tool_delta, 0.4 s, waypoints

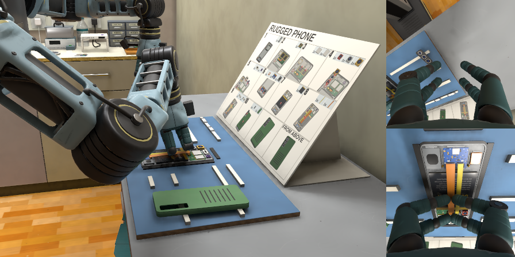R -26 365 765, 18 98 5, -25 0 97, 1, tips 19 -8 110, 19 9 110, -19 6 108, -19 -7 108. L -120 268 1046, 0 100 0, 27 0 96, 34, tips 19 25 131, 19 -25 131, -19 -25 131, -19 25 131. Base. Camera 384, 1 36 93, 100 -2 0

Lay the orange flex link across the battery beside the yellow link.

R501500501499500500507t500496500i500505500m500504500r500496500 L500501500500500500501t500500500i500500500m500500500r500500500 B500500500
